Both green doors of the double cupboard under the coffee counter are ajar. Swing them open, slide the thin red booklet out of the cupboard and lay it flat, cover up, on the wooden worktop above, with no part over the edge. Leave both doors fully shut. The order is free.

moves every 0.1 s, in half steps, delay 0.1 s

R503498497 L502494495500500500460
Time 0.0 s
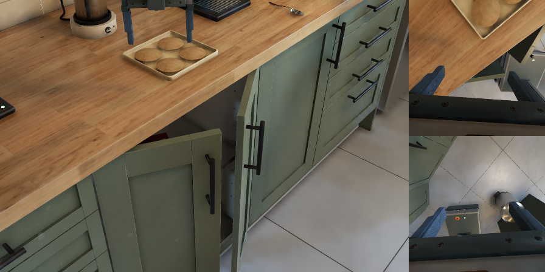C539 R675609562500600500600500505110e680583477 L477618471500600500600500505110e461523391

L504500490501502502460e499480509
L513512484503504503460e499484507
L520530475505506507500e502534484
R502498499 L527548472506508509500e516610448
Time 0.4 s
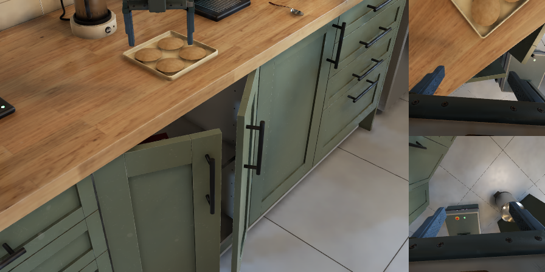C539 R675609562500600500600500504110e680583477 L478619470499600500600501503100e461521392

L537566468505508511460e536678425
L545580467504508516460e558714420
L555592465501506519460
L564596467501504523470
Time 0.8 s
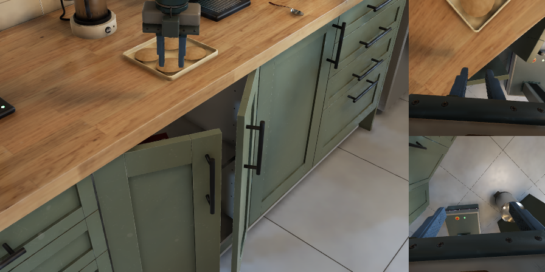C539 R675609562500600500600500504110e679583477 L483631466493600503600507499019e465542382

L570590469499500524500
L570580471497498525500
L564564476496496521500
L554550478496496517500
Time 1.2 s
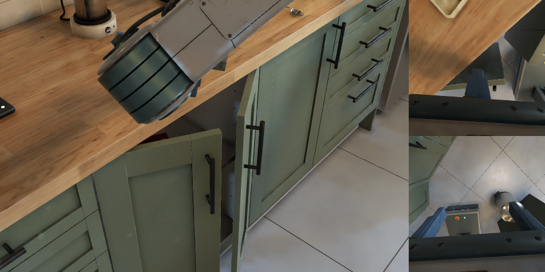C539 R675609562500600500600500504110e680583477 L493644461481598503598519498000e483577372

L539532484496496512500
hold
hold
hold
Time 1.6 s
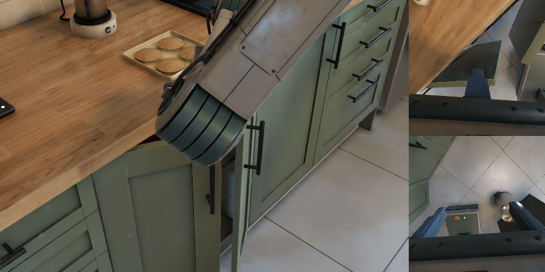C539 R675609562500600500600500504110e679583477 L500651459473596500596527500000e499592369

L501498497
hold
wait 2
L501496497
L502494495
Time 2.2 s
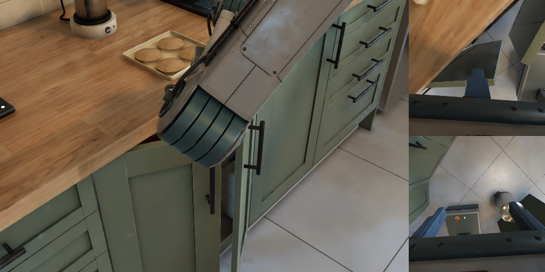C539 R675609562500600500600500505110e679583477 L500652459473596500596527500000e500593369

hold
L503496497
hold
hold
L500526500500498496500
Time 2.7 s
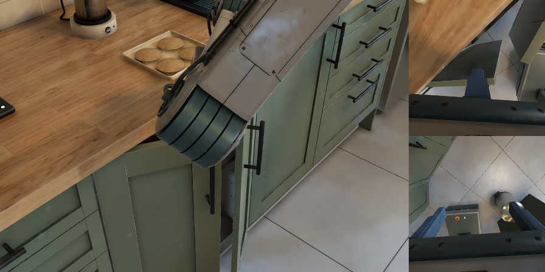C539 R675609562500600500600500505110e679583477 L500651458473596500596527500000e499592369

L497556499500496489500
L495580493500494485500
L494580485500494485500
L497562477
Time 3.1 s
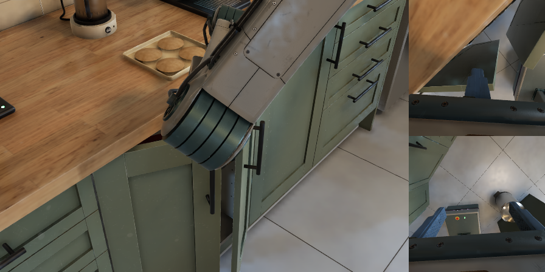C539 R675609562500600500600500505110e679583477 L500659458478597499597522501000e501594369

L499540470
L501518465
L500508459501502502500
L502500445500502504500
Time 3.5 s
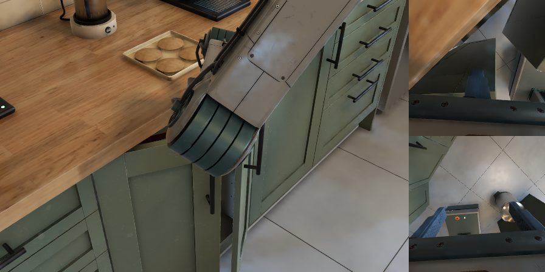C539 R675609562500600500600500505110e679583477 L499668454482598499598518503000e503594366

L503500428499504507500
L509498406498506512500
L512498385498506516500
L513496372498508520500
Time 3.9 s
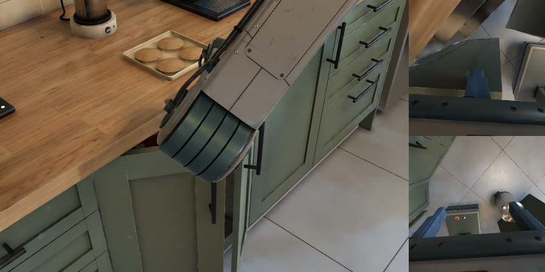C539 R675609563500600500600500504110e679583477 L499668444479598499598521501000e501589358

L508496365498508520500
L501498370498510520500
L494498379497508519500
L489498399498508516500
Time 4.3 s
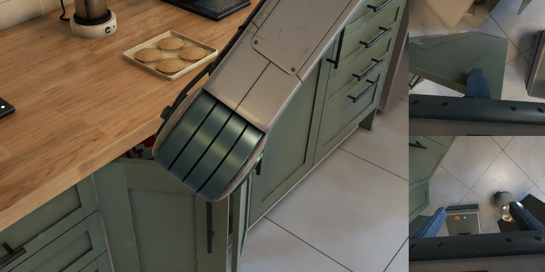C539 R675609562500600500600500504110e679583477 L500668423468595499595532496000e502580342

L486498417499506513500
L486498450500508511500
L490498485500508506500
L498496542502512499500
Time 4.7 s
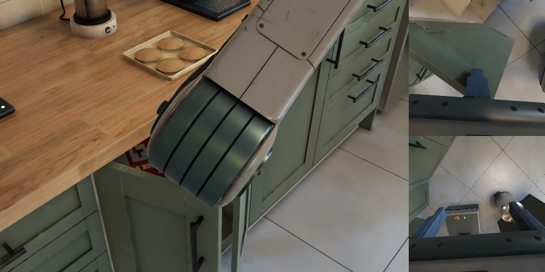C539 R675609562500600500600500504110e679583477 L498668408460592500591540492000e502571333

L505496591501516493500
L510496630503518490500
L514498645502518488500
L517498648502516488500
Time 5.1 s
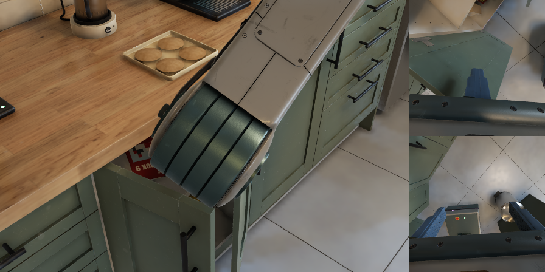C539 R675609562500600500600500505110e679583477 L498668419462592504591538485000e502577338

L520496650503516490500
L524494648501514493500
L527494647501514493500
L534496646502516495500
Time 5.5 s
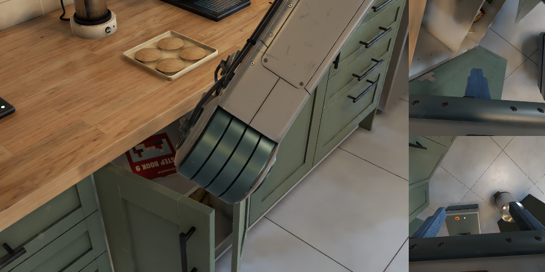C539 R675609563500600500600500505110e679583477 L500668441467594507592533478000e508592353

L540496641504518498500
L550496622505518502500
L555496598505518507500
L555496566505514507500
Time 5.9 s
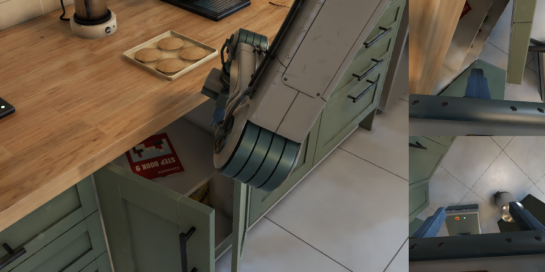C539 R675609563500600500600500504110e679583477 L507668467470595511589532469000e519606371

L549496541505512507500
L545496521506510504500
L548496511506510504500
L562498509507510506500
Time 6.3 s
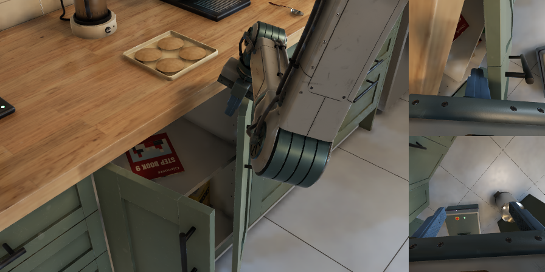C539 R675609562500600500600500505110e679583477 L515668477468593516586536463000e531612377

L581498508509512507500
L605498509513516510500
L621498511515518511500
L629496519518518512500
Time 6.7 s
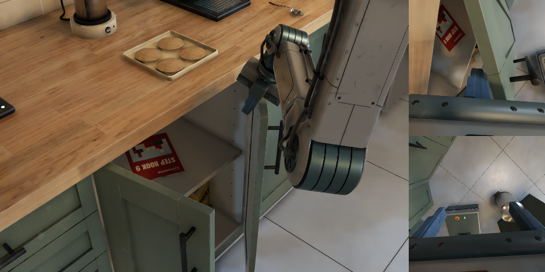C539 R675609562500600500600500504110e679583477 L527668478466591523582540459000e546615375

L625498527517518510500
L607498530516516508500
L586496530514514507510
L555494519511510506507
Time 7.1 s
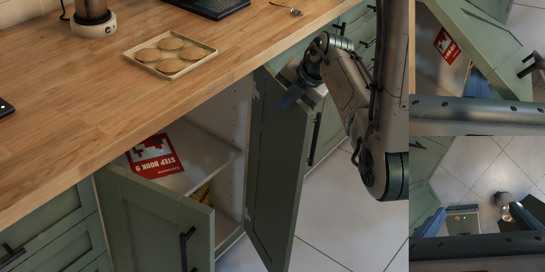C539 R676609562500600500600500504110e679583477 L545668481464587533575548455000e572616373

L527488502509506507516
L485478467508500510500
L447468433505494513529
L417460407504490516500
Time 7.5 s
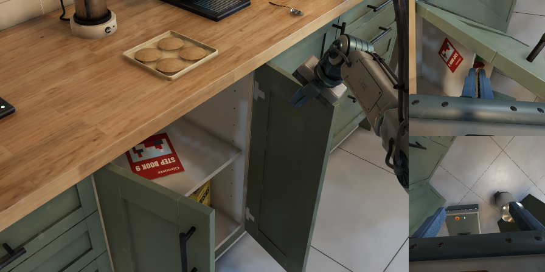C539 R676609563500600500600500505110e679583477 L554667484462583541571554454004e582614371

L403456395502486516533
L400454392500486517500
L400452392499486518513
L402454393499486518500
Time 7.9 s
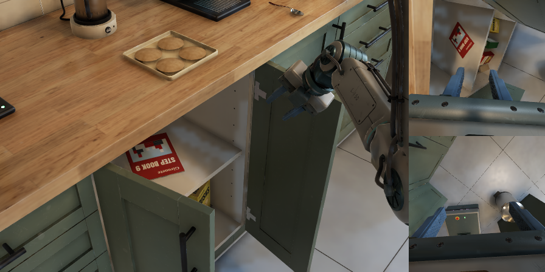C539 R676609562500600500600500504110e679583477 L539660468452578540568562460043e572611356

L407456400499486518505
L426464418497488514500
L446472442498492512500
L469484467499494507500
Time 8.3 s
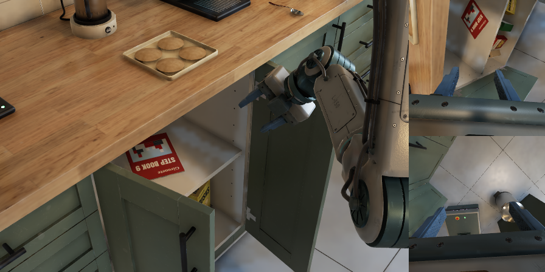C539 R675609562500600500600500504110e679583477 L524653451442574535565568465061e556604342

L487492484
hold
hold
hold
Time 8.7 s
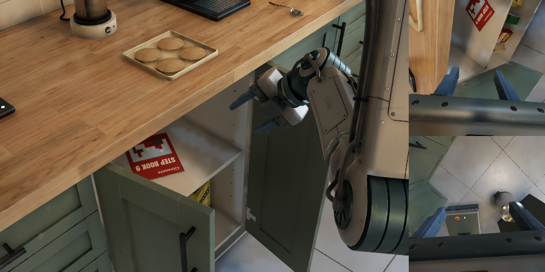C539 R675609562500600500600500505110e679583477 L520651447439572533564569466061e551602339

hold
R500498496 L499500498
R501506497e500508500 L499508498e499510503
R501518497e501520502 L499518498e499522503
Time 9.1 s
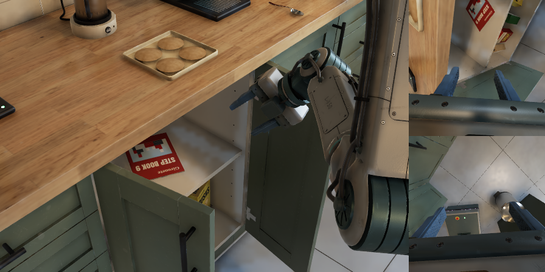C539 R675609562500600500600500505110e679583477 L520651447439572533563569466061e551602339

R501532497e501532502 L501530497e499536503
R501542497e501544502 L502542499e501546502
R499552498e500550500 L502554499e501552502
R499560498e500554500 L501562497e502556504
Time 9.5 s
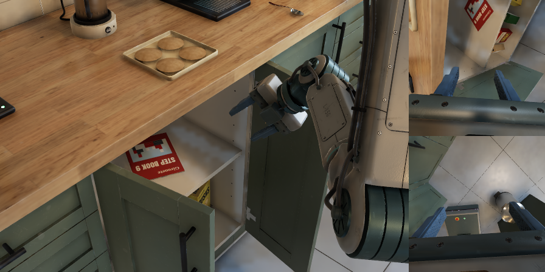C539 R675614562500600500600500505110e679587477 L520656447439572533563569466061e551606339

R499562498e500556500 L501562497e501556502
R501558497e500556500 L501558497e501556502
R501552497e501554502 L500554500e499556503
R501552497e501552502 L500552500e499556503
